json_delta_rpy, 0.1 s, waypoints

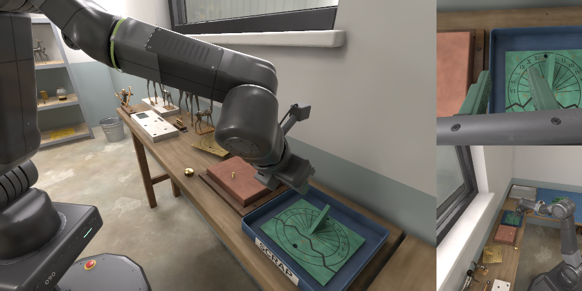R 718 78 101, 44 47 -77, 73 -68 0, 43. Camera 626 -292 383, -15 87 -47, 99 15 -3

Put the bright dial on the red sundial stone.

{"arm": {"position": {"x": -26.7, "y": 48.0, "z": 3.9}, "rotation": {"roll": 0.0, "pitch": 0.1, "yaw": 3.0}}}
